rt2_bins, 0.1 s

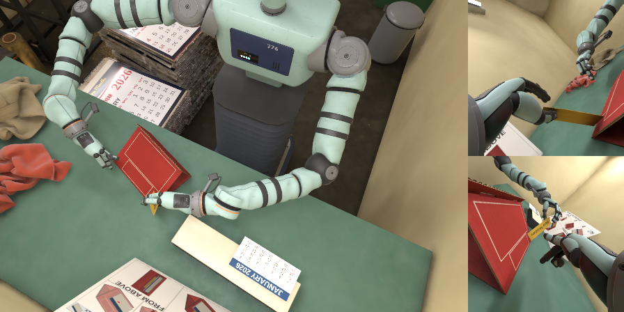R 543 -298 62, 16 35 -92, 44 81 39, 0, tips 42 74 76, 13 50 107, 5 37 63. L 600 -96 106, 22 -65 -73, -38 63 -68, 24, tips 12 -27 105, 18 -63 104, 9 -66 105. Base. Camera 749 175 904, -41 -15 -90, -40 92 2

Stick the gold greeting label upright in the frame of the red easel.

0 128 128 128 128 127 129 255 126 127 128 128 128 128 128 128 128 128 127 128 140 124 124 178 128 128 128 128 128 128 128 128 128 128 128 128
